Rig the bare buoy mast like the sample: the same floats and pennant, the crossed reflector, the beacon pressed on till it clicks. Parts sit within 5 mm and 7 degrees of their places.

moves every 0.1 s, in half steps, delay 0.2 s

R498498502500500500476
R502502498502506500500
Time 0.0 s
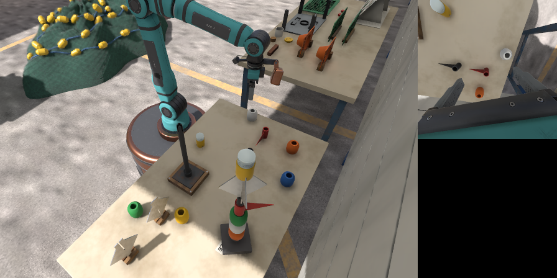C549 R548678478500600500520500598110

R508508490506514500500
R515518483510526500500
R521524473512536502500
R525530469514544503500
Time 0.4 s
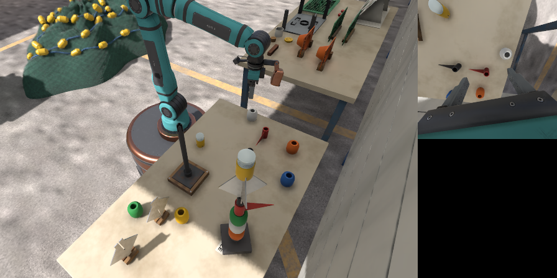C549 R549679477500600502526498597086

R529532467516548503500
R531532465518550503500
R531532465518552501500
R531532465518552503500
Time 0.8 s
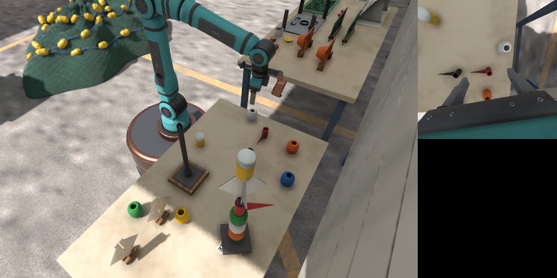C549 R553683472500600509545492589086

R531534465518552503500
R531532465518550503500
R533532465518550503500
R531532465518550501500
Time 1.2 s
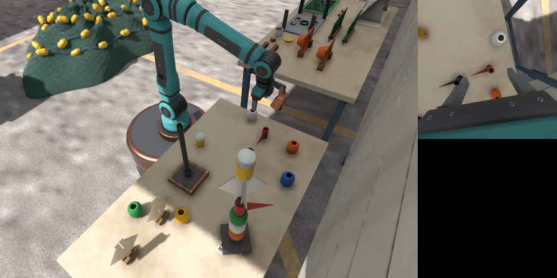C549 R558689467502598519568485572086

R533532465518550503500
R531532463518550503500
R533532465520550503500
R533532465520550501500
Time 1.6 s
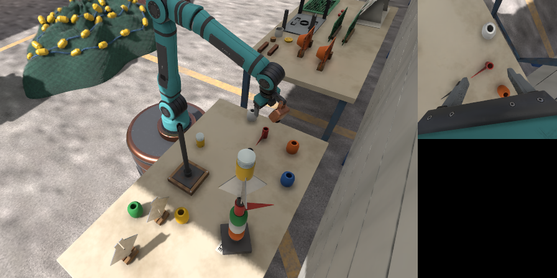C549 R563694461507596527584480550086

R533532465520550501500
R535530465518550503500
R535530463520550503500
R535530463520548503500
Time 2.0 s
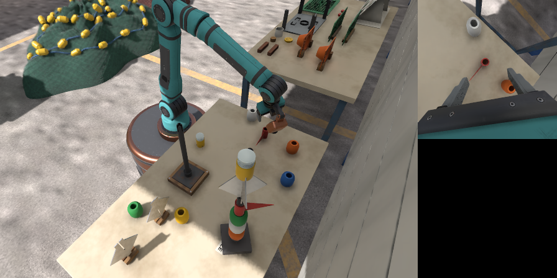C549 R568699456514593534594477524086

R533532463520548501500
R533530463520548501500
R533530465522550501500
R535530465522550501500
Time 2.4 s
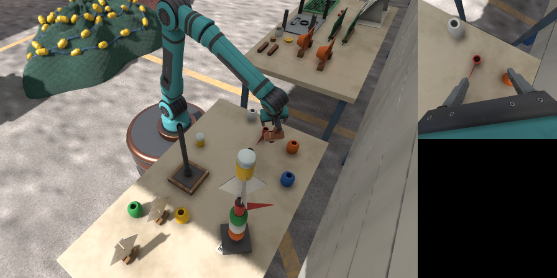C549 R574704450523589539597477496086

R535530465522550501500
R535530465522548501500
R533530465522548501500
R533532467522548501500
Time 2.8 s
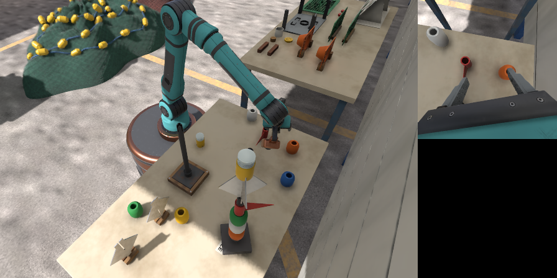C549 R579709444533585542593480468086

R533532467524548501500
R533532469524548501500
R533534469524548501500
R533534473524548501500
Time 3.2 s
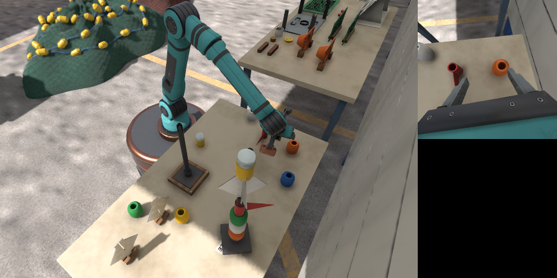C549 R585714439543580543582486444086

R531536477522546501500
R527534483520542501500
R520530489516534501500
R514520495512524500500
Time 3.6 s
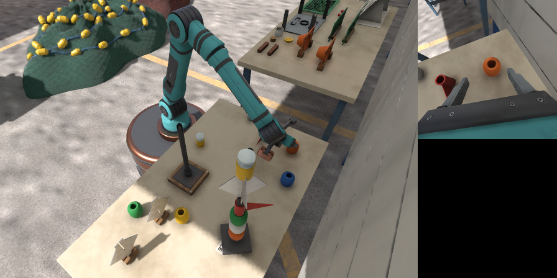C549 R590720435553575541565495424086

hold
hold
R500500502
hold
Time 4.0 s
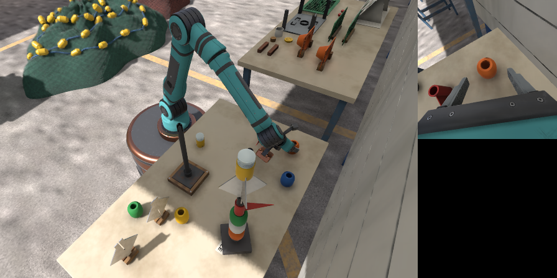C549 R592724433558572538555500417086

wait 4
R498496504
R498494504
hold
hold
hold
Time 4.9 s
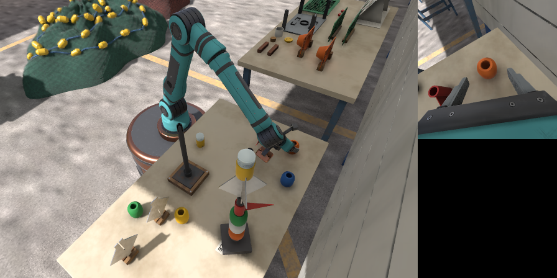C549 R592724434558572538555500416086

R500500502
R510512508
R519526517
R529538525
R533544529
R533542527
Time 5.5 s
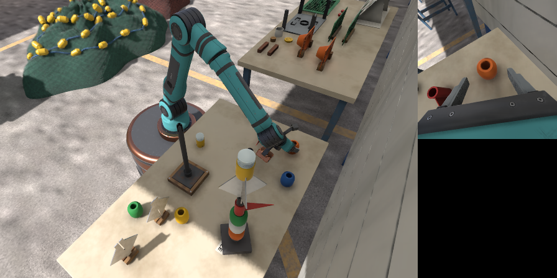C549 R593725434558572538555500416086

R529538523
R525532519
R521526517
R516516513
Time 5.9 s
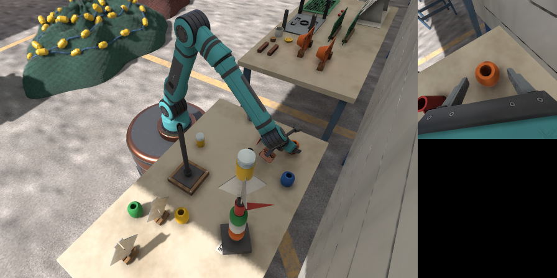C549 R598732438558572538555500416086

hold
hold
hold
R500498502500500498467
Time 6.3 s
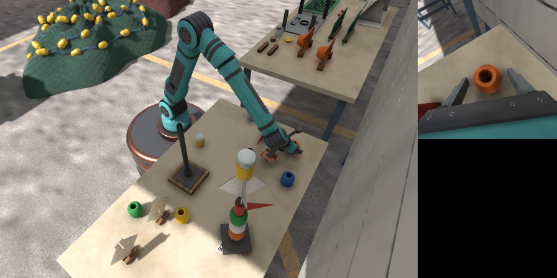C549 R601736440558572538555500416086

hold
hold
hold
hold
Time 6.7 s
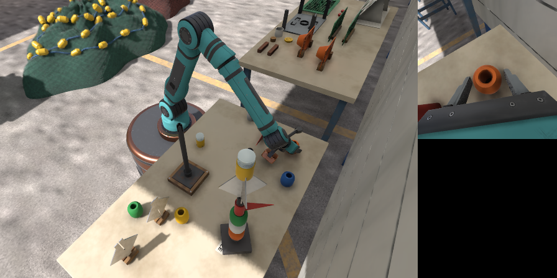C549 R601736440558572538555500416060

hold
R496470500500502500495
R490440498500504500500
R474406493500508500500
R454384488500512500500
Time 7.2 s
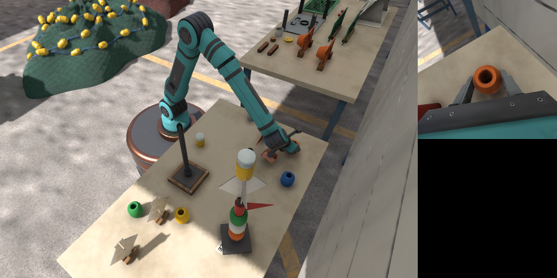C549 R601735440559572538554500416057

R433376481500516500500
R417376477500518500500
R407380474500518500500
R399386472500518500500
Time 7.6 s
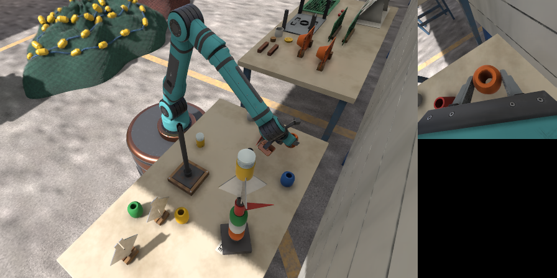C549 R593716437561572533548500412057

R395390472498520500500
R391392472498520500500
R389394472498520500500
R387396470500520500500
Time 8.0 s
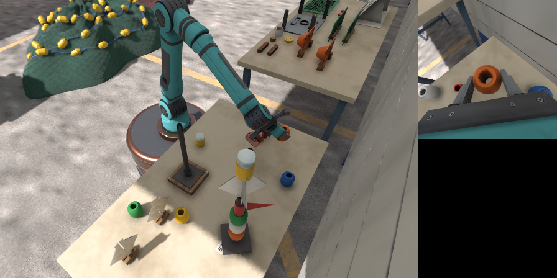C549 R580701433564572528540500408057

R385398470500520500500
R385400470500520500500
R383402470498520500500
R383402470498520502500
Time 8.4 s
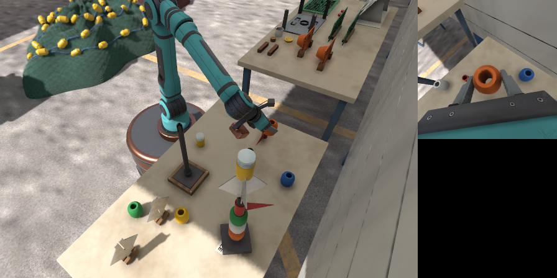C549 R562686429567572521530500405057

R381404469498520502500
R381404469498520502500
R379406469500520500500
R379408467500520500500
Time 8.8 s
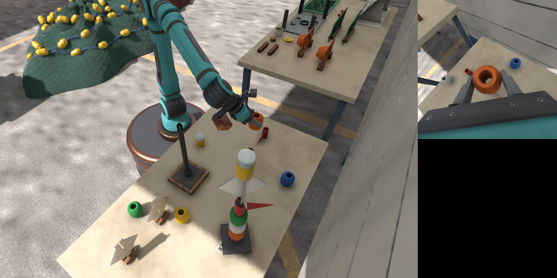C549 R545671424568572513520499402057

R377410467500520500500
R375414467498520502500
R371418467498520500500
R369420465498522500500
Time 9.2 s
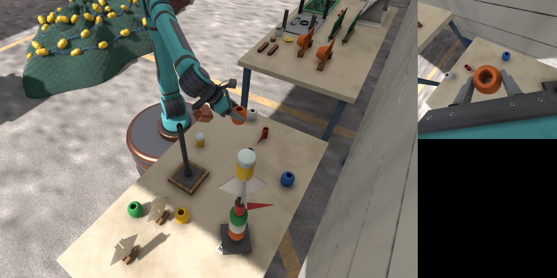C549 R526658419569572506509499400057

R365426465500522500500
R363432463500522500500
R359440463500522500500
R357452461500524500500
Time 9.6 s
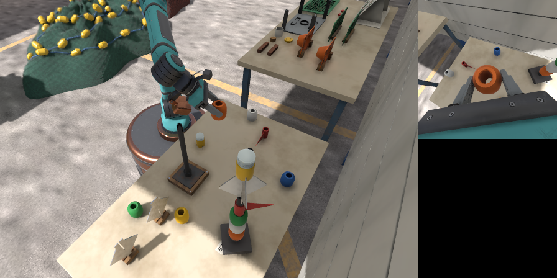C549 R507646413569572498498499400057

R357468463500524498500
R363486463500524498500
R389510470502522498500
R421528479502518500500
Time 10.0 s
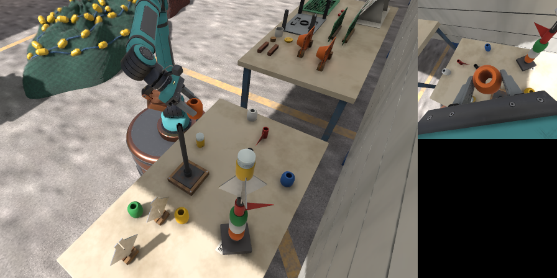C549 R485639408569572489486499401057

R454528488
hold
R490506500
hold
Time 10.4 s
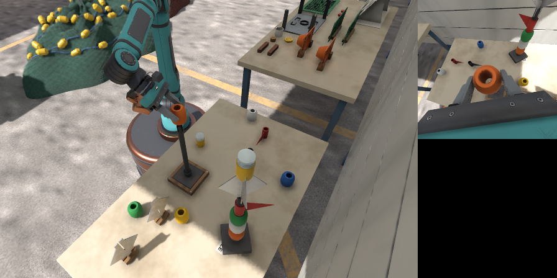C549 R473642404568571484477500403057

hold
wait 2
R498510504
R498524504
R498536504
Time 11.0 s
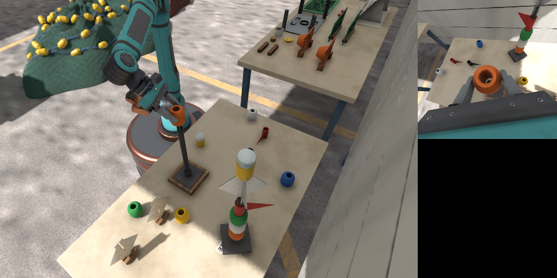C549 R473643404568572484476500403057

R498544504
R498558502
R498578502
R498602502
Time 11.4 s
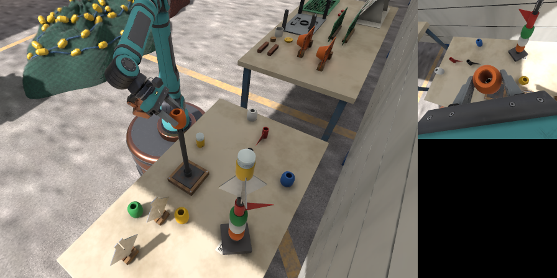C549 R473647404568572484477500403057

R498620502
R498632502
R498636502
R498638502
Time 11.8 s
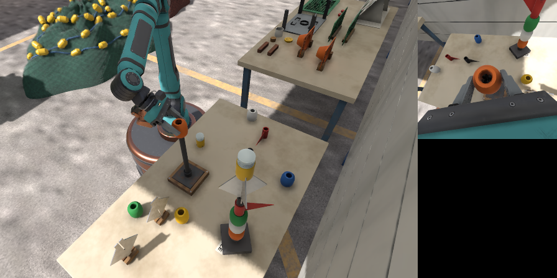C549 R473661404568571484477500403057

R498638502
R498640502
R498638502
R498638502
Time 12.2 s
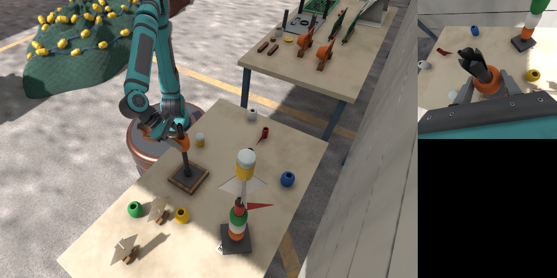C549 R473683404568571484477500403057

R498636502
R498622504
R498604504
R498578504
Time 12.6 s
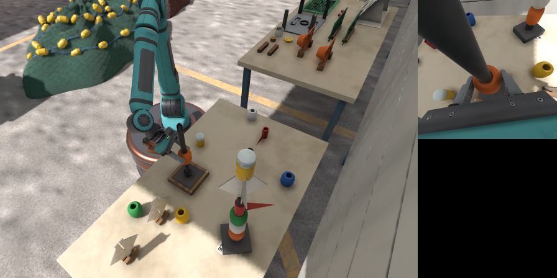C549 R473704404568571484476500403057

R498556502
R498534504
hold
hold
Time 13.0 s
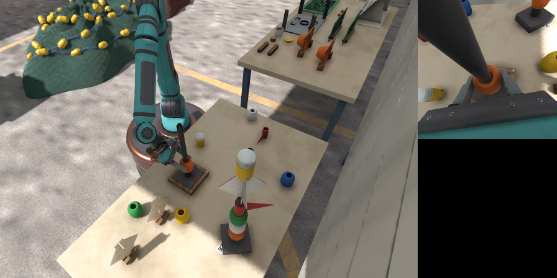C549 R473718404568572484476500403057

hold
hold
R498498502500500500529
hold
hold
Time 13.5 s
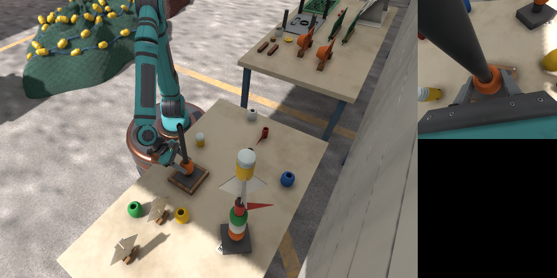C549 R473721404568572484476500403057

hold
hold
hold
R484480505
R466460509
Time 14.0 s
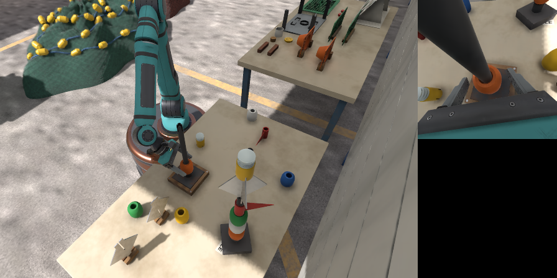C549 R472721404568572484476500403086

R447442516
R441434526500498500500
R450436554500492500500
R469442587500486500500
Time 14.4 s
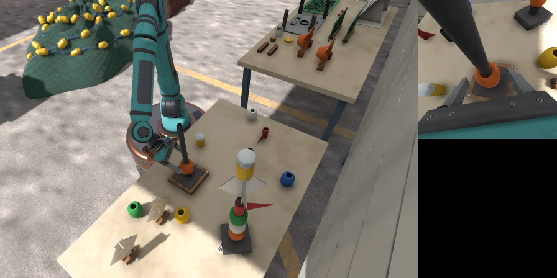C549 R468716406568572484476500403086

R500458616502480502500
R531472629502476502500
R563486628502474502500
R583496623502472500500
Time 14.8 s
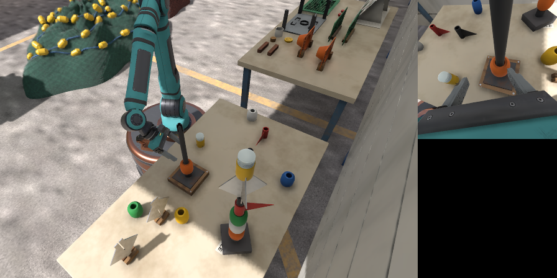C549 R464707418568572488483500401086

R600500616502472500500
R608502610502470498500
R614504606502470498500
R616506602500470498500
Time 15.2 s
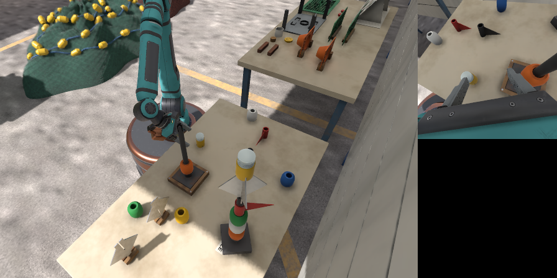C549 R476707436569573499497501400086

R616508598500472498500
R618506597500472498500
R618508597500472498500
R621508595500470498500
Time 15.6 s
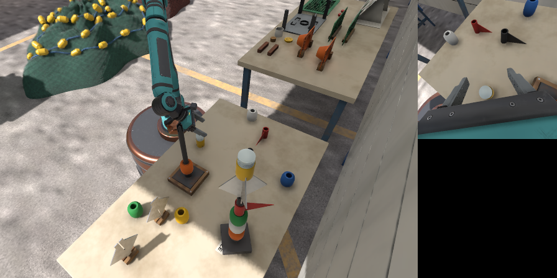C549 R494708451568572509512501401086

R619510595500470498500
R619512595502472498500
R619516595500472498500
R618518597500472498500
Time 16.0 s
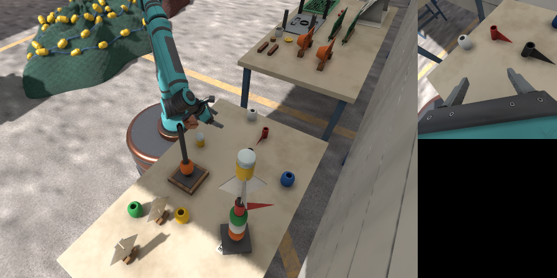C549 R512710466566572519527501404086

R616522596500472498500
R614528596500472498500
R609538592500474498500
R601546586500476498500
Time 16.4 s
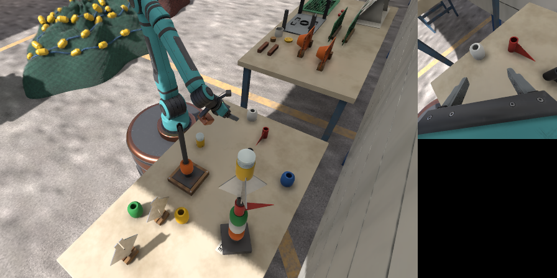C549 R530713480563572529541501409086

R581550569500480498500
R560546550500484498500
R535534531
hold
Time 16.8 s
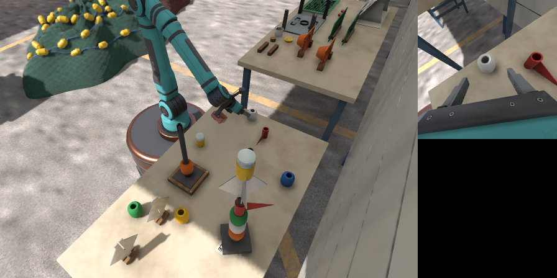C549 R545720492559572536552501414086

hold
R502500502
hold
hold
